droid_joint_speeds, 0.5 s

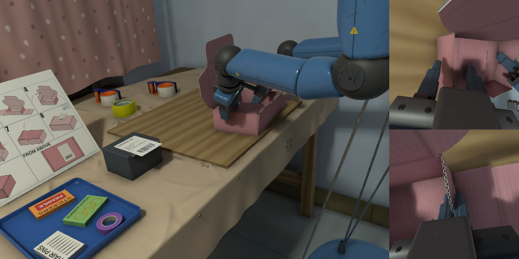R joints -9 -7 93 2 -54 -2, 501 -147 34, 53 10 -84, 17 -98 -1, 7. L joints -8 -10 105 24 -69 10, 452 79 91, 38 -44 -82, 0 -88 48, 46. Torso joints 770. Base. Camera -92 785 434, 65 -64 -41, -74 -67 -11

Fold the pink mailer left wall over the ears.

[0.00, 0.00, 0.00, 0.00, 0.00, 0.00, 1.00, -0.56, 0.09, -0.15, -0.99, 0.10, 0.80, 0.51, 0.000, 0.000, 0.000, 0.000]
